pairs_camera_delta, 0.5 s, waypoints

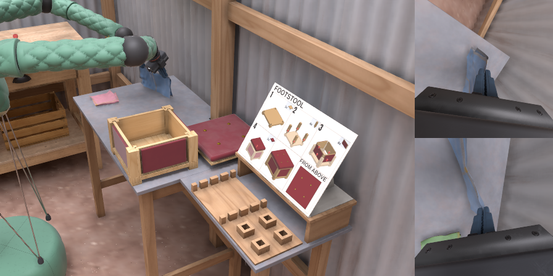R -216 -318 2339, 32 58 75, 59 -74 32, 2. L -342 -383 2440, 32 57 76, 60 -74 30, 2. Base. Camera 1103, 1 -85 -53

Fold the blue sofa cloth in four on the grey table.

R: position x=-20 y=+18 z=-14 rotation rx=+0.0 ry=+0.0 rz=+0.0 grip=-1 | L: position x=-20 y=+19 z=-13 rotation rx=-0.2 ry=-0.1 rz=+0.2 grip=-1 | base forward=+0 left=+0 turn_left=+0.0
